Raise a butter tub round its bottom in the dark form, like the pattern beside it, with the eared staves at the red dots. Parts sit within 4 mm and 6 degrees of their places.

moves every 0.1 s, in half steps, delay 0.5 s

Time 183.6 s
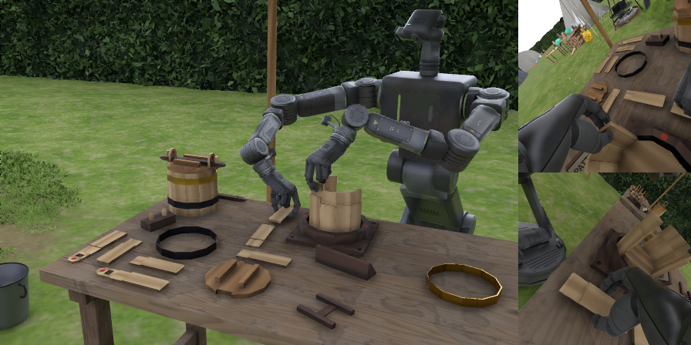C518 R521653626500600500590500455038t515519624i524572625m506572625r490540561l479540556e523583702 L542618582495600499584505554003t515463624i524444625m506445625r490457556l478458551e641592586

hold
R504494498503508500500 L502504501
R507488495509520502500r499502499 L502516501500498500500
R507486491514530501500 L503524500t500495498i499503499m500503498
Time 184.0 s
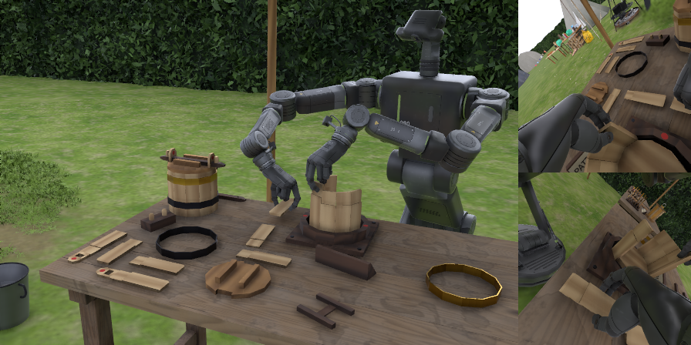C518 R521649626500600500589500455038t515519624i524572625m506572625r490541558l478541552e523581703 L542618582494600498584506554004t515463625i524444625m506445625r490457556l478458551e642592586

R508488486516532500500 L503518500t501500500i500501500m500501500
R511490483517530498500 L503510500t500501500i500499500m500499500
R512490481520530498500 L503502500t500501500i500498500m500498500
R510488480519530495500 Lt500502500i500497500m500497500
R510484480519528492500 Lt500503500i500497500m500497500
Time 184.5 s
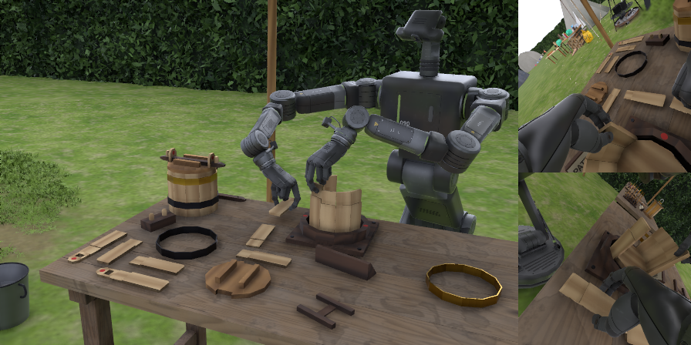C518 R521648625500600503586502450038t515519624i524572625m506572625r490542556l478541551e522580703 L542619582494600498584506554004t515463625i524444625m506445625r490457556l478458551e641593586

R510480485520526490500e508488468 L504482501t500507500i500493500m500493500r500502503l500501501
R510474487520526488500e506488467 L504456501i500495500r500503504l501502505
R506468492520526485500e507488472 L504434514499504504500t500503499r500502507l500501504
R505462497519524482500 L506430541499512514500i500499500l500501503
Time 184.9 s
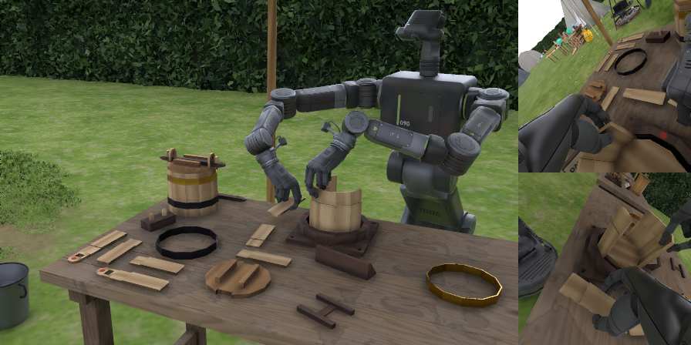C518 R523647623503599516573508432038t515519624i524572625m506572625r490543556l478541551e523578700 L542622582494600498583506555007t515465625i524443625m506443625r490457556l478458551e642595586

R502456501518524481500 L511434564497516523500r500501503l500500502
R502452504516524480500 L512444578496518528500r500500502
R498446509514524478500 L513454587495516526500m501500500r500500502l501500502e516514492
R496444512513522477500 L511462590495516526500r500500502
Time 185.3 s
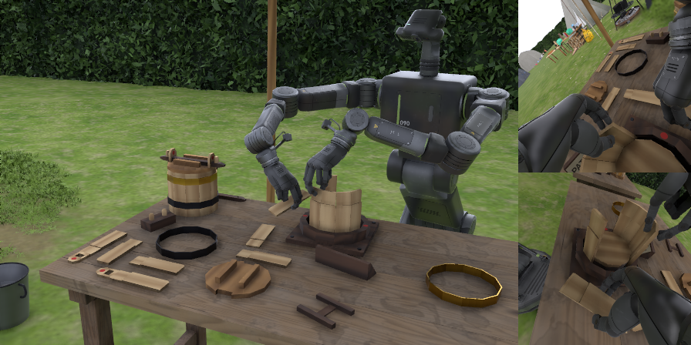C518 R525643620514595528560514421038t515519624i524572625m506572625r490543556l478541551e524575694 L542619582494600498583506555019t515471625i524436625m506437625r490459558l478460553e642593586

R493444515511522476500 L511466590495514529500l500500502
R495446516510522475500 L510470587494514531500r500500501
R496450518507522475500 L508478580494512531500
R498456516505522474500e494512521 L506482571492512532500
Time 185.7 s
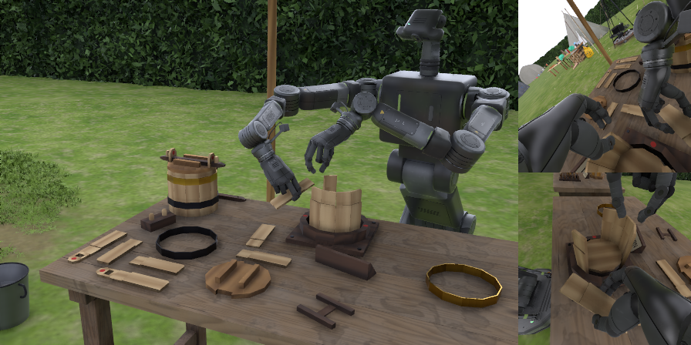C518 R526633620535586536545518413038t515519624i524572625m506572625r490543556l478541551e525573692 L543604595478597497587521545020t515471624i524435625m506436625r490460564l478460557e645593584

R497464513504524472500e494522523 L503486561492510532500l501501501
R497472510504524472500e496528525 L503490548492508532500
R499480507502518478500e497522520 L504494534496506525500
R502490504e499514507 L503496515499504514500
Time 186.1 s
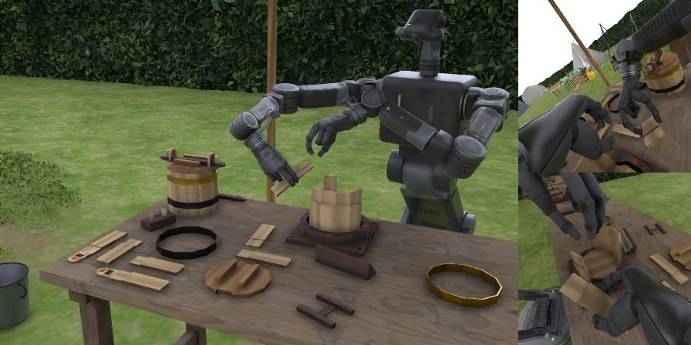C518 R525623622553577536535518408038t515519624i524572625m506572625r490543556l478541551e524572694 L543598612460592496585539536020t515471624i524435625m507436625r490460566l478460559e645597585

hold
L504498498500500500500
hold
hold
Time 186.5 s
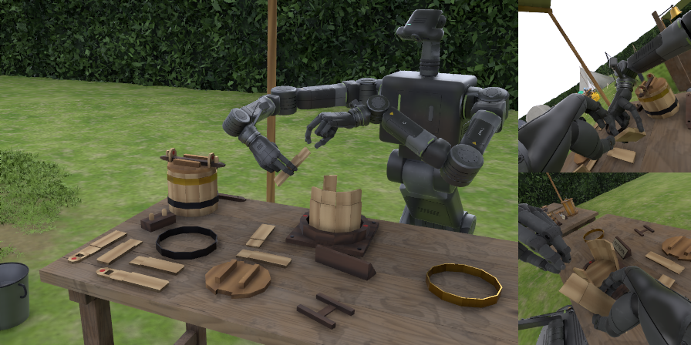C518 R524615625572564528523516404038t515519624i524572625m506572625r490543556l478541551e523576699 L542595625440580494576559527020t515471624i524435625m507436625r490460566l479461560e646605588

hold
hold
L487514500502498501500
L472530501t500498500i500503500m500503500
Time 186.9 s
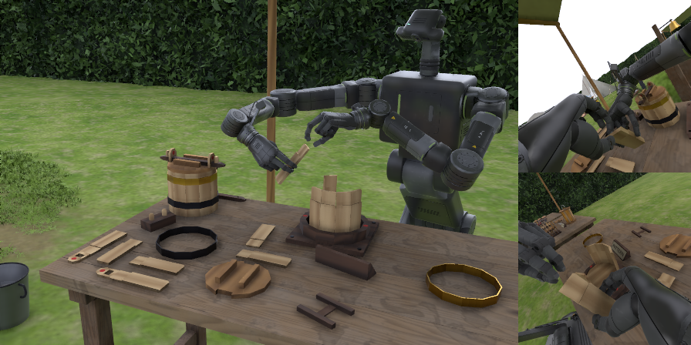C518 R524614625576560525520515403038t515519624i524572625m506572625r490543556l478541551e523577701 L542595627435576495573564525020t515471624i524435625m507436625r490460566l479461560e647607588

Rt502511499 L470536499t500496500i500505500m500505500
L478524498i500505500m500505500
L490512500t500497500i500505500m500506500
L498504499t500497500i500505500m500506500
Lt500497501i500505500m500506500
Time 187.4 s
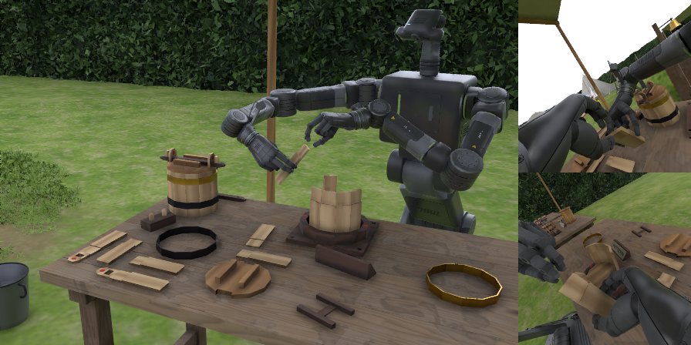C518 R524614625576560525520515403038t515519624i524572625m506572625r490543556l478541551e523577701 L541596626435576495573564526020t515471624i524435625m507436625r490460566l479461560e647607589

R502496501500502500500 Lt500497501i500505500m500506500
Lt500501500i500506500m500501500
Rt500511498i500495499m499494498 Lt500495498i499502499m499502498l500500499
Lt501490496i499502498m499504497r500500498l500500498
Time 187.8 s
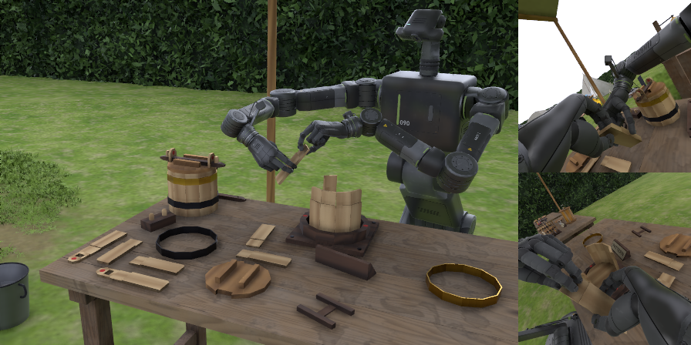C518 R524614625576560525520515403038t516519625i524572625m506572625r490543556l478541551e523577701 L536602626435576495573564526011t515467624i524441625m507441626r490460566l479461560e645610592

R504498501t500508499i500496500m500496499 Lt501486496i499502498m499505497r500500497l501500497
Rt500503500i500499500m500499500 Lt501488496i499504498r500500497
R503498500t500499500i500501500m501501500 Lt501489497m500506497r500500497l501499497
Rt500499500i500501500m500501500 Li499505498r500500497
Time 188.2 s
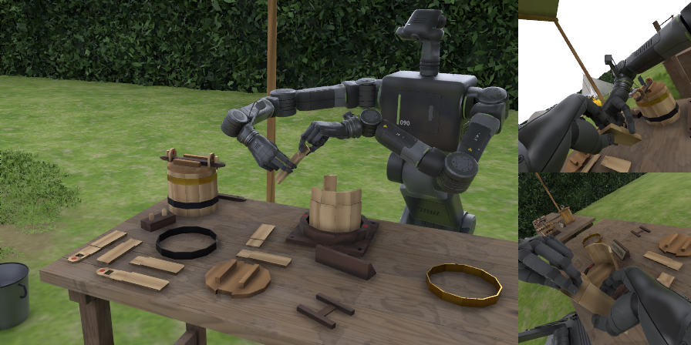C518 R524614625576560525520515403038t516519625i524572625m506572625r490543556l478541551e523577701 L536602626435576495572564526006t515467625i524446626m507446626r490460566l479461560e646610592

Rt500498500i500502500m500502500 Lr500500497l500500498
Rt500498500i500502500m500502500 Lr500500497l500500498
Rt500495500i500506500m500506500r500499501l500499501
Rt500495500i500506500m500507500r500499502l500499504 Lr500499497l500499498
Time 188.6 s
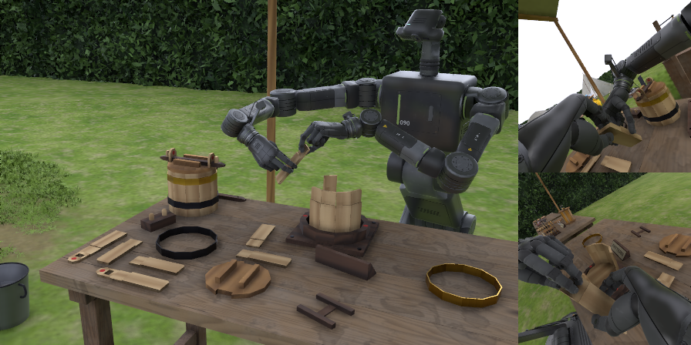C518 R524614625576560525520515403039t516519625i524573626m506572626r490543556l478541551e523577701 L536602626435576495572564526004t515465624i524446625m506446625r490460563l479461557e646610592

Rt500497500r500498506l500499503
Rr500499504l501499506
Rr500498504l501499504 Lr499499499l500499499
Rr500498503l501499504
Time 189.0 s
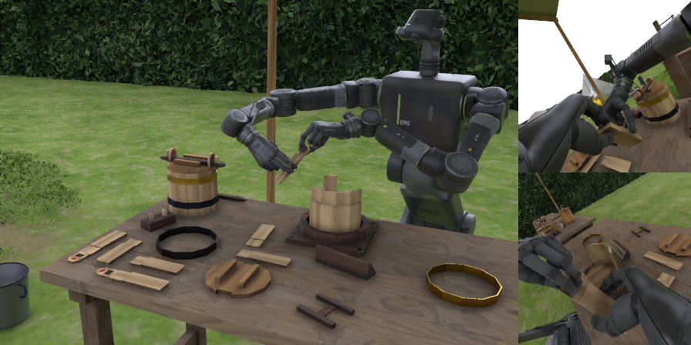C518 R524614625576560525520515403045t516516625i524576625m506575626r490543556l478541551e523577701 L536602626435576495572564526003t515465624i524446625m507446625r490460560l479461554e646610592

R500496500r500499503
R485484496 L505500497499500494500r500499499l500499499
R472470491 L505504491499502489500
R480472500499500507500r500501501 L503508477498504480500e494462478
